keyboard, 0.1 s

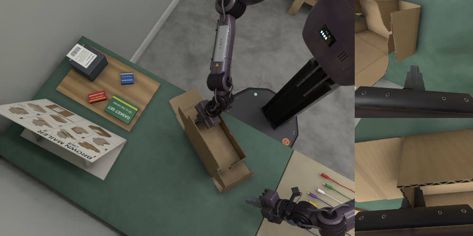R 120 1155 334, -42 88 -22, 47 0 -88, 2. L 303 1052 11, -60 77 22, 41 53 -74, 0. Base. Camera 1974, 3 95 30, 100 -3 0

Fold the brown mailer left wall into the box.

R> k1 l1 x2 L> f8 w1 i1 j1
